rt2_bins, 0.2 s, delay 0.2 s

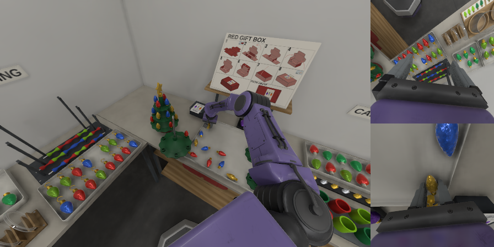R 605 -494 25, 17 -16 -97, 70 71 1, 30. L 476 400 423, 0 0 -100, 21 98 -1, 94. Base. Head -28 46. Camera 122 -38 708, 61 -32 -72, -47 -88 0

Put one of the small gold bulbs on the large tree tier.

0 128 128 129 128 129 129 189 128 128 128 128 128 128 0 128 128 128 128 128
